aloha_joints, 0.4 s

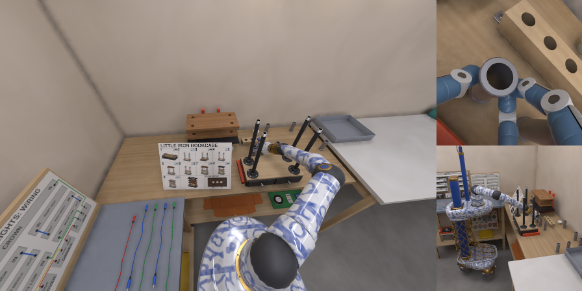R joints 58 83 53 71 -18 16 29, 721 -212 835, 70 28 -66, 36 -93 -1, 16, tips 0 -38 146, 5 1 147, -5 1 148. Torso joints 582. Base. Head -6 46. Camera 21 143 1608, 69 -7 -72, -10 -100 0
[1.020, 1.454, 0.928, 1.247, -0.318, 0.285, 0.512, 0.11, 0.000, -0.038, 0.146, 0.005, 0.001, 0.147, -0.005, 0.001, 0.148, 0.582, 0.000, 0.000, 0.000, -0.100, 0.797]

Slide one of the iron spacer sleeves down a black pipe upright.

[1.040, 1.294, 0.927, 1.335, -0.267, 0.316, 0.578, 0.17, 0.000, -0.023, 0.142, -0.016, -0.009, 0.132, 0.016, -0.010, 0.132, 0.583, 0.000, 0.000, 0.000, -0.101, 0.797]
